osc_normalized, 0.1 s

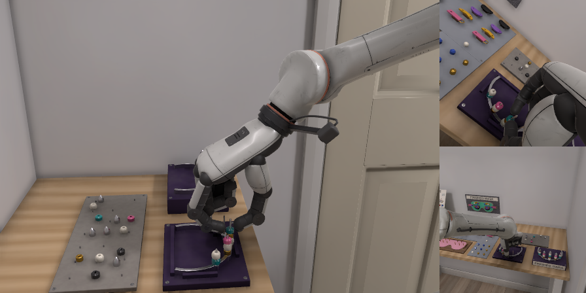R 480 -241 38, 1 -1 -100, 98 -17 1, 3, tips 25 48 155, 25 84 157, 9 63 91, -14 61 81, -31 59 73. Base. Camera 737 351 440, -35 -87 -36, -93 37 1

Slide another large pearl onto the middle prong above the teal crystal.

[0.005, -0.005, 0.049, 0.000, 0.000, 0.000, 0.96, 0.000, 0.000, 0.000, 0.000, 0.000, 0.000, 0.000, 0.000, 0.014, 0.000, 0.007, 0.010, 0.000, -0.004, 0.013, 0.000, 0.000, 0.000]
